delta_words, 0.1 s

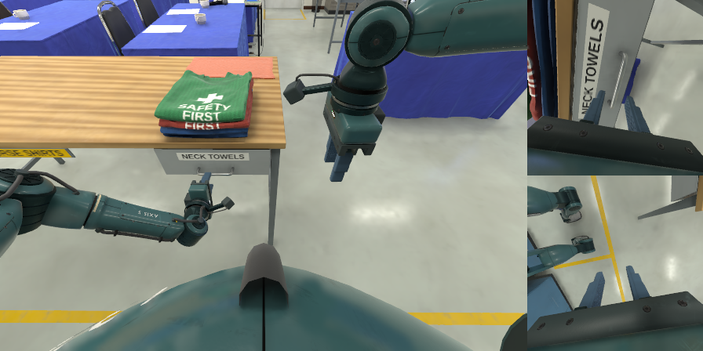R 129 277 273, 2 100 -2, -1 2 100, 39. L -179 526 447, -2 26 97, 0 97 -26, 36. Base. Head 0 48. Camera 1224, 0 74 67, 100 0 0

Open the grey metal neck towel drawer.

R right 0 L down 1 away 5 tipaway 0 B500500500
